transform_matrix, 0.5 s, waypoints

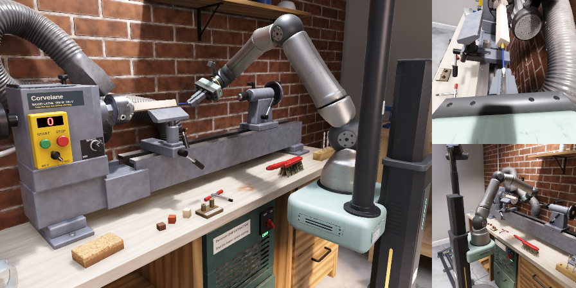R 604 141 331, 17 85 -50, 95 0 31, 6. Base. Camera -320 955 451, 68 -70 -23, -72 -69 -1
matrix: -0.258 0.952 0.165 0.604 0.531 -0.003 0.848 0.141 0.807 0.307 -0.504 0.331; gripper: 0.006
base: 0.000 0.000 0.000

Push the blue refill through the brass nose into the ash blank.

matrix: -0.259 0.952 0.165 0.604 0.531 -0.003 0.848 0.187 0.807 0.307 -0.504 0.331; gripper: 0.000
